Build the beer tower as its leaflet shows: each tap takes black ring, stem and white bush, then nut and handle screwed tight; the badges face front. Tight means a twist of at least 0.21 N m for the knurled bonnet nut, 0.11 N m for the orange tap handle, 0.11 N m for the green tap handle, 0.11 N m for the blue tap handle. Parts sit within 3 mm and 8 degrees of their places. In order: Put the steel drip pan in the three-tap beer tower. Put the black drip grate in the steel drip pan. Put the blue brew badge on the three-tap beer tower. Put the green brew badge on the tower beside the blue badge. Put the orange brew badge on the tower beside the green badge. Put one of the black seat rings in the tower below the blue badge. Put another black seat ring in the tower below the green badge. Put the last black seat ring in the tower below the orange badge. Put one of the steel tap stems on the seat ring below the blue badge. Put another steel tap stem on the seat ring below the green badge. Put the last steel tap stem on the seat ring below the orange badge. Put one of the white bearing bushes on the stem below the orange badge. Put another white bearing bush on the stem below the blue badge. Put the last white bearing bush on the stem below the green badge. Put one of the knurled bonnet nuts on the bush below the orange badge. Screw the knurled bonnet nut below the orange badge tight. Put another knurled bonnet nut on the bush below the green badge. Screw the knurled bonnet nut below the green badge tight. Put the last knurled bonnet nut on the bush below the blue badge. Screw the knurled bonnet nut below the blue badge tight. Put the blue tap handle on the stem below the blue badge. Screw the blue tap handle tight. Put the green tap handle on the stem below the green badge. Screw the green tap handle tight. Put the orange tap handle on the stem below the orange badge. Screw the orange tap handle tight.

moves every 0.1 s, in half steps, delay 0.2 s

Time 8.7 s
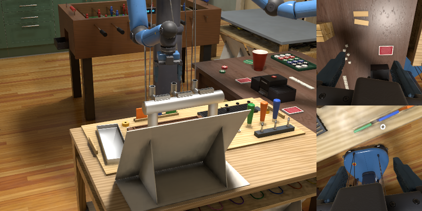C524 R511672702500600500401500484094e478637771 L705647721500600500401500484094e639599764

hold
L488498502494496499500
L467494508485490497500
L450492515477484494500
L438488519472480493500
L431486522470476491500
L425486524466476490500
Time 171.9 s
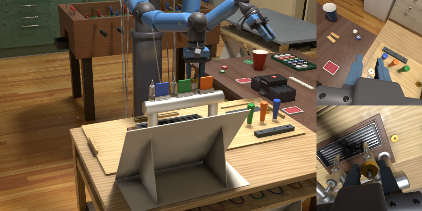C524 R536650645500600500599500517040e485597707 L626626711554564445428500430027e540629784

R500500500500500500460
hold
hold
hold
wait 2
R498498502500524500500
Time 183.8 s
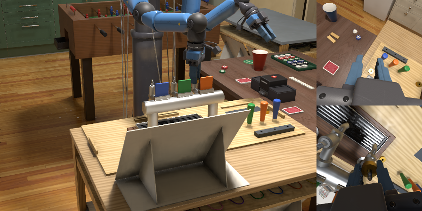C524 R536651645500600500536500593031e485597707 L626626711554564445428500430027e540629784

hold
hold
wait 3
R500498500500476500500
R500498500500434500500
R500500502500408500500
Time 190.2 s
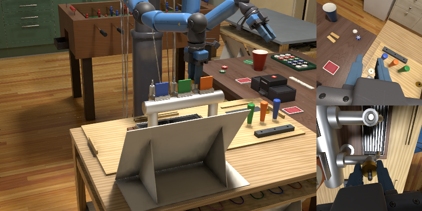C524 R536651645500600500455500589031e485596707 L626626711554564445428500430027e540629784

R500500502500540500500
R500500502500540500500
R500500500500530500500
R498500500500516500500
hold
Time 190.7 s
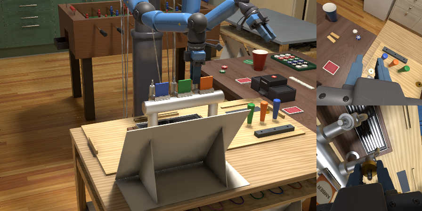C524 R537651645500600500488500599031e485596707 L626626711554564445428500430027e540629784

hold
R498500500500502500511 L498500500500500500516
hold
hold
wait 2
R500498500500502500500
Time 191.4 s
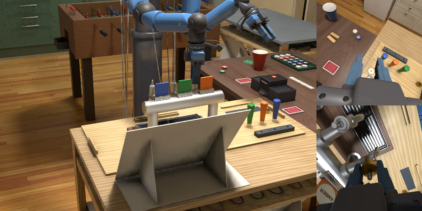C524 R536651645500600500491500600035e485597707 L626626711553564445428500430037e540629784

R498498500 L500502500500502500500
R486492500 L499518494505512503500
R471486499 L496536489510524508500
R459480497 L495554485514538512500
R452476494500498500500 L493566481519546513500
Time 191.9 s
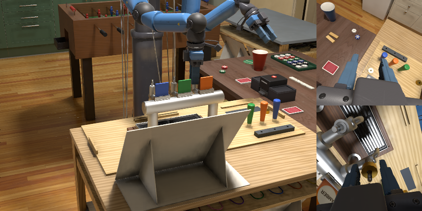C524 R534650645500600500492500600042e483599708 L626629710549567444424500435043e541629782

R463464488493492505500 L493570481520548511500
R474452482484484511500 L493570483522550508500
R478434478476474514500 L495570485524550508500
R471422473470468515500 L496570487523550506500
R457420475469466518500 L496570489523550504500
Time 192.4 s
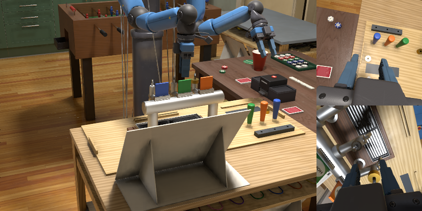C524 R524640642496599491483508598042e480602709 L624647705516581443403501474043e552629775

R440426480471464519500 L496568489524548500500
R419440488476464523500 L496566487524548498500
R402456497480468526500 L496568487524550496500
R395472504485474527500 L500568488523550492500
R394480509489480528500 L502568489523548490500
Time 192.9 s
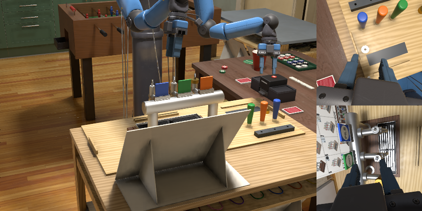C524 R508620637487592462449526582042e474609715 L623667701491592462402500521043e564627767

R392486511489482528500 L502566489520548488500
R392488511488482526500 L504566489520550488500
R390486511486482527500 L504566489520550486500
R392486511486484527500 L504564487517548483500
R393488513486484525500 L504556489513542483500
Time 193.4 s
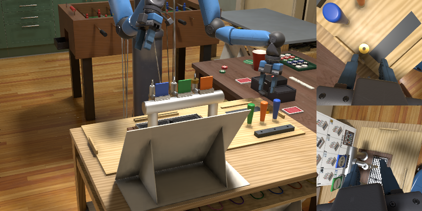C524 R479615640474581448428520567042e461619725 L624686698488598487423499564043e571624757

R393490515486484523500 L505546491510534486500
R396494519487486519500 L503534493506526489500
R398498522489488516500 L503522495505518491500
R399502528490492514500 L502510498
R402508534494494509500
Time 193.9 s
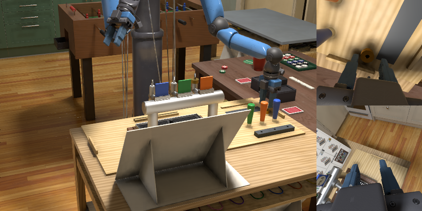C524 R450613644468568434416511553042e447627741 L624699695499600500449499586043e572622751

R405516537497494507500 L500500500
R406520541501496506500
R406522543503496506500
R408522543503496506500
R408524543503498504500
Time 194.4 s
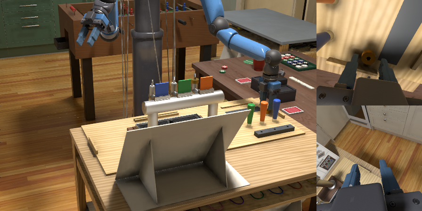C524 R423616654467564430412506547042e441629759 L625700695500600500451500587043e572622751

R408524543503498504500
R408524545503498506500
R410524542503498506500
R425520536503498504500
R446514526
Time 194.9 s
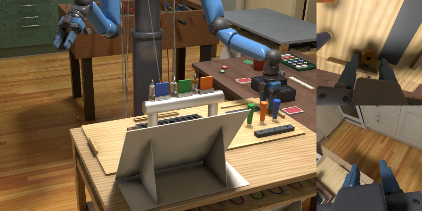C524 R398623666467564431410502544042e444629769 L625700695500600500451500587043e572622751

R470508513500500502500
hold
hold
hold
hold
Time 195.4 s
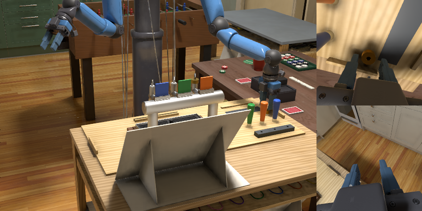C524 R387626671467564431410500543042e446629769 L625700695500600500451500587043e572622751

hold
L500506500500490500500
L500514500500478500500
L500516500500480500500
L500516500500488500500
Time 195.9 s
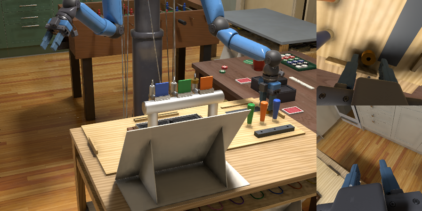C524 R388626671467564431410500543042e446629769 L625702695500600501444499583043e573621751

L500518500
L500518500
hold
L500502500
L500500500
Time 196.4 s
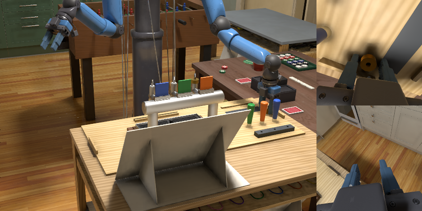C524 R388626671467564431410500543042e446629769 L625706695500600501440499580043e574621750

hold
L500500500500500500460
L500500500500500500460
L500498500500500500460
hold
L498500500500500500466
hold
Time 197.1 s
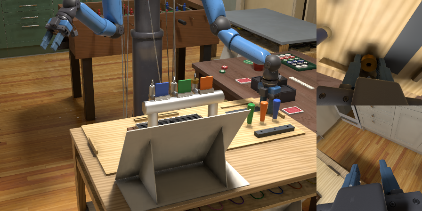C524 R388626671467564431410500543042e446629769 L625706695500600500440499580030e574620750

L500498500
L500486500
L498470498498496500500
L478452488496478503500
L457438473497458505500
L443430463495446507500
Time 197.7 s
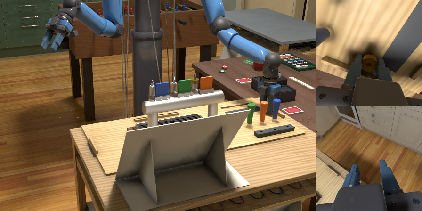C524 R388626671467564431410500543042e446629769 L624702694499600499437500577030e571622752

L438422458493440507500
L435420457493438507500
L435420457493436505500
L437420456491436506500
L438420458491438504500
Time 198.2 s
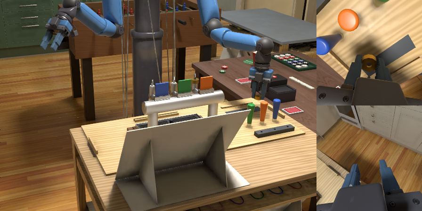C524 R388626671467564431410500543042e446629769 L608681684497600492406500534030e563625754

L438420458491438504500
L437420456491438504500
L437420454493438505500
L435422453493440507500
L434426451494442511500
